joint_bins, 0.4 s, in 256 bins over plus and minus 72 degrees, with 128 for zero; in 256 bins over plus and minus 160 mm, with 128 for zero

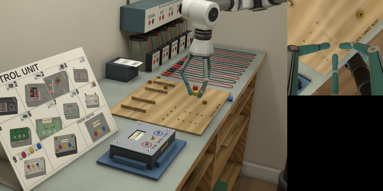R joints 71 49 -84 114 -105 87 55, 404 -137 90, 0 0 -100, -98 -17 0, 25, tips 0 -21 199, 16 9 198, -16 9 198. Torso joints 457. Base. Camera 45 1179 616, 37 -85 -37, -91 -41 5

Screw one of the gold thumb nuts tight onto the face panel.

124 147 128 126 129 120 104 42 128 131 127 126 128 128 129 127 128 128 128 128 128
